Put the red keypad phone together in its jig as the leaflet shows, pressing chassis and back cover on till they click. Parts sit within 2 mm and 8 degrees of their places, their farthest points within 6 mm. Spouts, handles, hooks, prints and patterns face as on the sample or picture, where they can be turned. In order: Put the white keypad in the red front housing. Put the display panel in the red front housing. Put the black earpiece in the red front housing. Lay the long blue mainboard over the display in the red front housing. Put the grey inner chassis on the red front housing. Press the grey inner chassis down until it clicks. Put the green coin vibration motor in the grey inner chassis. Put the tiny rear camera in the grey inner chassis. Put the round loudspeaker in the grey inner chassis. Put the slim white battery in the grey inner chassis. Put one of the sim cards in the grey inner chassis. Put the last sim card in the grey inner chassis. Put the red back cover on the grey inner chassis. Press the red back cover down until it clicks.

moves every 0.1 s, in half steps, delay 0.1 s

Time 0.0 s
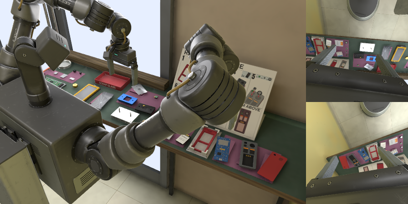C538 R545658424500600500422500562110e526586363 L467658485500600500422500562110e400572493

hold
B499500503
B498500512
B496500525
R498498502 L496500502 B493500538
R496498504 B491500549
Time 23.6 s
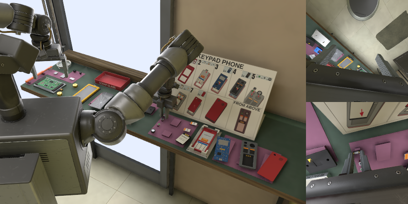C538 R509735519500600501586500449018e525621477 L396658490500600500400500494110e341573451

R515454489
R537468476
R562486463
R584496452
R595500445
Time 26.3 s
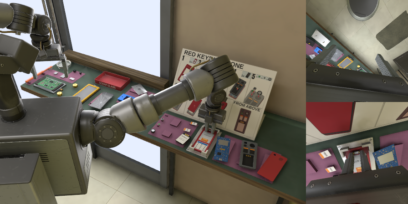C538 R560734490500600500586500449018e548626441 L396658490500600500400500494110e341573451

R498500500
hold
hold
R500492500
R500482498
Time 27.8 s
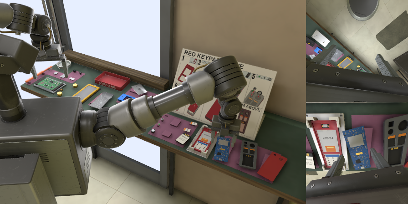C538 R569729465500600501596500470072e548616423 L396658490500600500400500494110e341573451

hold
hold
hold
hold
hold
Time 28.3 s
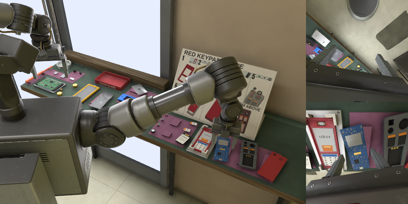C538 R570730464500600500596500471072e548617423 L396658490500600500400500494110e341573451

R500504500500500500494
R500508500
R500510498
R500508498
R500508500
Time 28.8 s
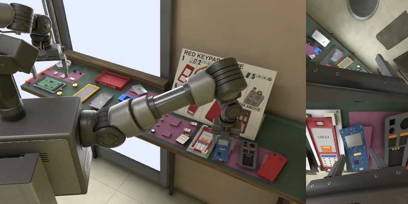C538 R570732464500600500596500471066e549618423 L396658490500600500400500494110e341573451

R500506500
R500510500
R500512500
R498512500
R498506500
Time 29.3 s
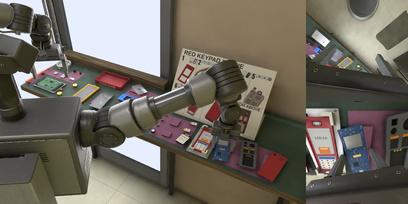C538 R570734464500600500596500470066e549620423 L396658490500600500400500494110e341573451

hold
hold
R500502500498498500489
hold
R500500500500500500500
hold
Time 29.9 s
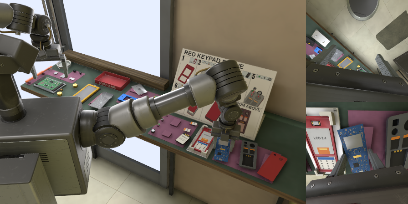C538 R570735464501600500596499471058e550620424 L396658490500600500400500494110e341573451

R500498500
R498492500
R498478500
R496464502500502500500
R485462513500506500500
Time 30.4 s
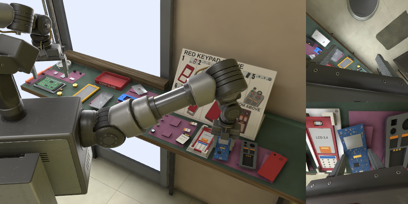C538 R570732464500600500596500471057e549619424 L396658490500600500400500494110e341573451

R465472528500514500500
R446488543500520500500e497496518
R433498555500526500500e501506528
R436506551500526502500
R450514539500520502500
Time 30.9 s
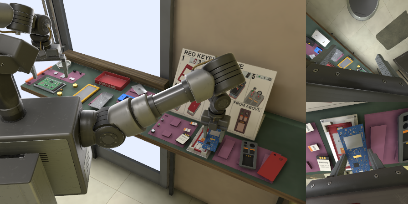C538 R558728474501600500590499456057e548616426 L396658490500600500400500494110e341572451

R469518524500512500500
R487516511
R498510502
hold
hold
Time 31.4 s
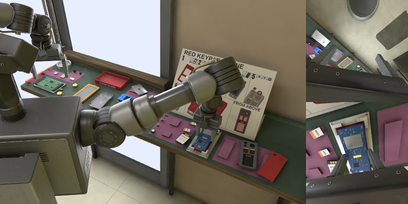C538 R553731478500600500586500450057e549621430 L396658490500600500400500494110e341572451

hold
R498502500
R498504500
R500510498
R500514498
R500512500
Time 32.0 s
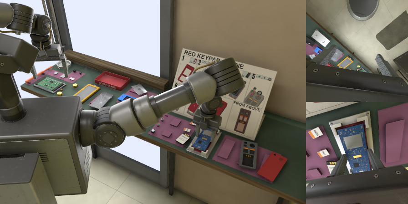C538 R553733478500600500586500450057e549622431 L396658490500600500400500494110e341572451

R500508500500500500505
hold
hold
hold
R500500500500500500493
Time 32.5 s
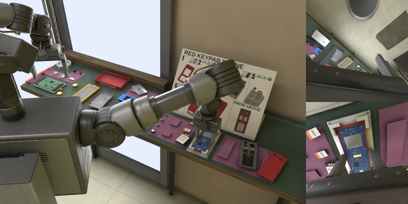C538 R553734478500600500586500450062e550623431 L396658490500600500400500494110e341572451

hold
hold
hold
R498500500500500500509
R498494500
R500484500
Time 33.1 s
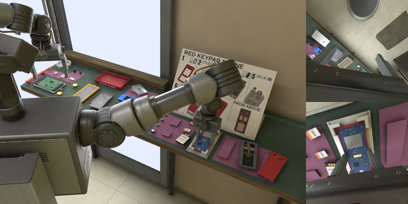C538 R553734478500600500586500450058e550623431 L396658490500600500400500494110e341572451

R504472498
R512464493500498500516
R533472480500494500500
R558484467500490500500
R580496456500488500500
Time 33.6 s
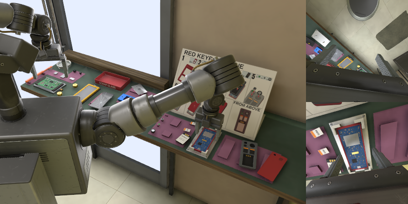C538 R556728476500600500587500451080e548618428 L396658490500600500400500494110e341572451

R592500451500488500500
R598500447500488500500
R598498447500486500500
R596498447500486498500
R590500450500488498500
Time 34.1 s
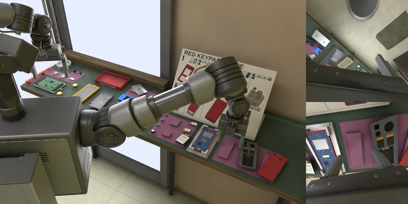C538 R579727464499600500592501461080e549618424 L396658490500600500400500494110e341572451

R574506460500490498500
R553510471500492500500
R529508485
R510504494
R500502500
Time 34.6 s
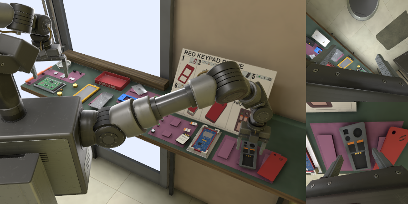C538 R595729455499600500595501469080e550622424 L397658490500600500400500494110e341572451

hold
hold
hold
R498504500500500498494
R498508498
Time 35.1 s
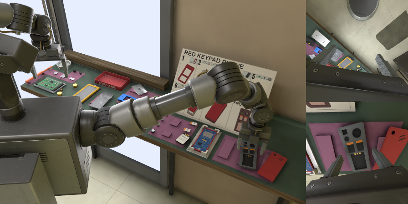C538 R596729455500600500595500469080e551623424 L396658490500600500400500494110e341572451

R498510498
R498510498
R500508500
R500506500
R500508500
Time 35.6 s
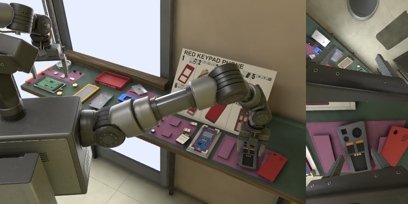C538 R595731455500600500595500469074e551624424 L396658490500600500400500494110e341572451

R498510500
R500510500
R500506500
hold
hold
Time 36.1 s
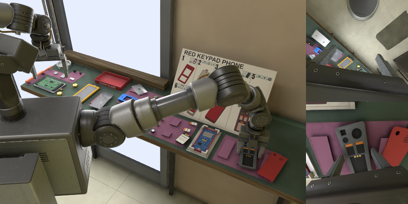C538 R595734455500600500595500469074e552625424 L396658490500600500400500494110e341572451

R500498500500500500489
hold
hold
R498500500
hold
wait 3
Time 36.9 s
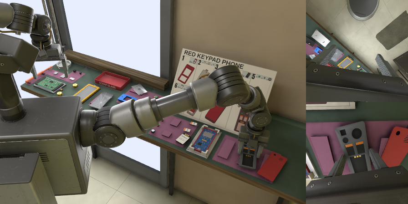C538 R595734455500600500595500469065e552625424 L396658490500600500400500494110e341572451

hold
R500494500
R500484500
R496472502
R486466505500502500500
R465472518500506500500
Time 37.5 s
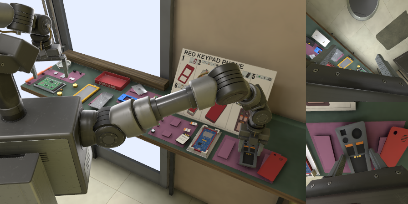C538 R595730455500600500595500469065e551623424 L396658490500600500400500494110e341572451

R440484533500508500500
R418494544500512500500
R408498551500512500500
R403500555500514502500
R402500553500514502500
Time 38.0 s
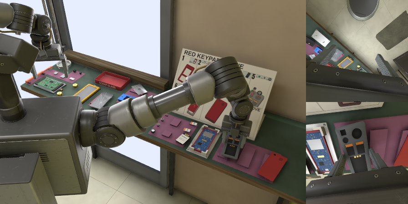C538 R577727465501600500592499460065e549617424 L396658490500600500400500494110e341572451

R402500553500514502500
R408502549500512500500
R424506542500510500500
R447512529500508500500
R473512515
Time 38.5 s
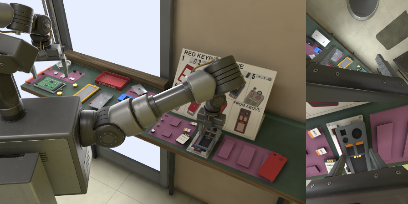C538 R555728477501600500587499450065e548618428 L396658490500600500400500494110e341572451

R490510504
R498506500
hold
hold
hold
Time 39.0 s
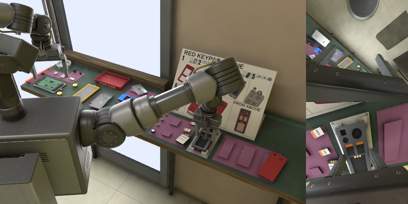C538 R553730478501600500586499450065e549621430 L396658490500600500400500494110e341572451

R500500500
R500504500
R500510498
R500512500
R500510500
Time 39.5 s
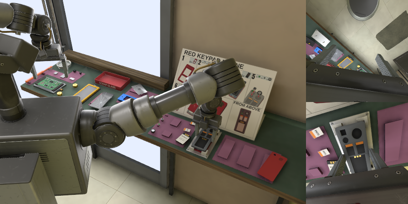C538 R553731478500600500586500450065e549622430 L396658490500600500400500494110e341572451

R500508500500500500504
hold
hold
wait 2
R500496500
R500490500
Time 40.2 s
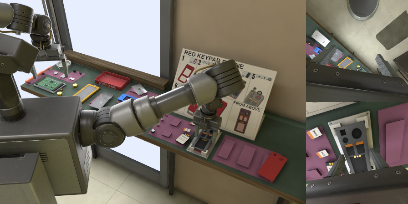C538 R553733478500600500586500450069e550623430 L396658490500600500400500494110e341572451

R498488500
R498490500
hold
hold
R500498500500500500460
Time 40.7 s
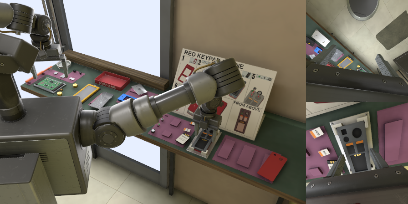C538 R553731478500600500586500450069e549621430 L396658490500600500400500494110e341572451

R500498500500500500460
R500498500500500500460
R500500500500500500464
hold
hold
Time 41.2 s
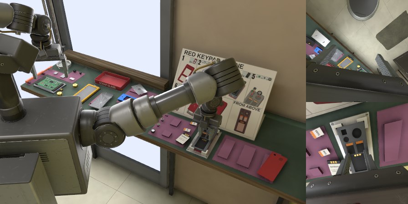C538 R553731478500600500586500450029e549621430 L396658490500600500400500494110e341572451

hold
hold
R498502500
R498506500
R500510498
R500512498
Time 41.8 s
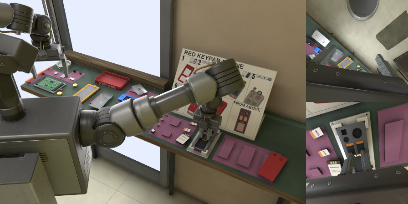C538 R553732478500600500586500450022e550622430 L396658490500600500400500494110e341572451

R500514500
R500518500
R500524500
R500530500
R500536500
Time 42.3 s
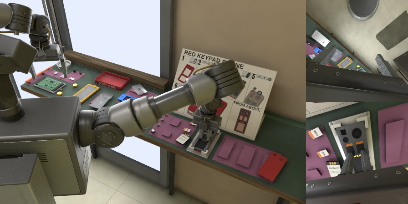C538 R553732478501600501586499450022e550623430 L395658490500600500400500494110e341572451

R500542500
R500546500
R500548500
R500546500
R500540500
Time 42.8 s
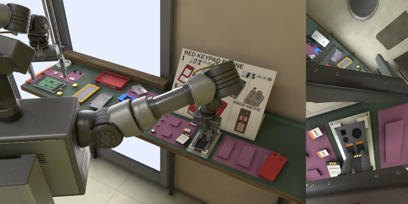C538 R553732478502600501586499450022e550624430 L395658489500600500400500494110e341572451

R500528500
R500504500e496490502
R494482502e490474500
R479470513
R455468524
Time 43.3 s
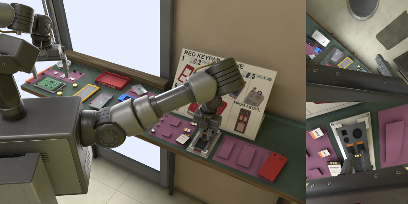C538 R552731479500600500586500450022e549621430 L397658491500600500400499494110e341573451

R428480538
R412492552
R407502561
R407504563e472490581
R405500561e460482586
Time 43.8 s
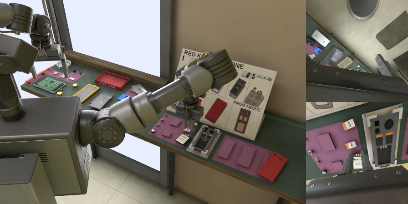C538 R533727490501600500586499450022e546620441 L396658490500600500400500494110e341572451

R403498559e452480588
R401496559
R405500557502500502500
R424512548
R448520535
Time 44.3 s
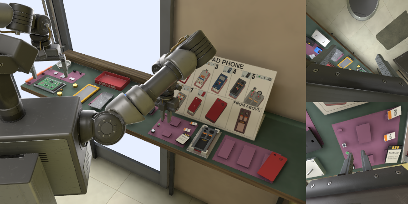C538 R508728504501600500586499450022e533615463 L396658490500600500400500494110e341572451

R473520519
R490514506
R498508500
hold
hold
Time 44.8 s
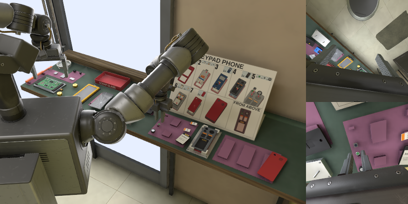C538 R503731507500600500586500450022e528617471 L396658490500600500400500494110e341572451

hold
R500504498
R500510498
R500518498
R500524500
R500520500
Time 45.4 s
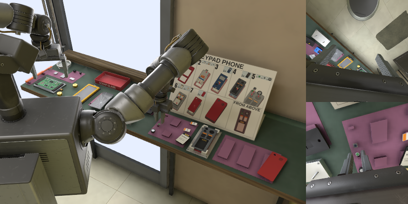C538 R503733507500600500586500450022e528618472 L396658490500600500400500494110e341572451

R500514500
hold
hold
hold
R500500500500500500488
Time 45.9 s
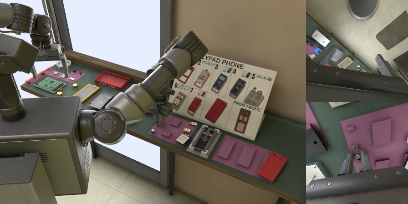C538 R503737507500600500586500450022e528620473 L396658490500600500400500494110e341572451

hold
hold
hold
hold
hold
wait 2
